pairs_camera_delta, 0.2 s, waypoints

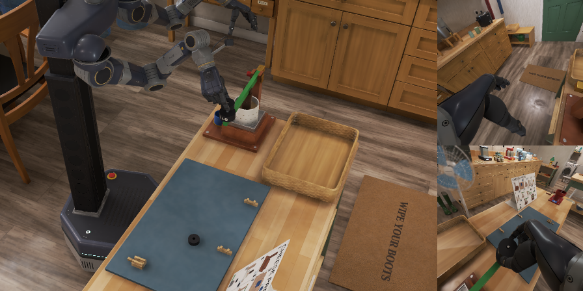R 30 -149 1871, 43 65 63, 1 69 -72, 26, tips 15 19 124, 14 74 125, 6 45 62, -10 43 56, -22 42 51. L 101 -483 2248, 10 90 42, -90 26 -35, 96, tips 15 12 123, 21 -106 124, 4 -106 125, -13 -107 122, -28 -104 102. Base. Camera 1450, 3 -74 -68

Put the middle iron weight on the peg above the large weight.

R: position x=-1 y=+11 z=+10 grip=-15 thumb thumb_x=+1 thumb_y=+23 thumb_z=-5 index index_x=+4 index_y=-24 index_z=-6 middle middle_x=+0 middle_y=+0 middle_z=+0 ring ring_x=+0 ring_y=+0 ring_z=+0 little little_x=+0 little_y=+0 little_z=+0 | L: position x=+0 y=+0 z=+0
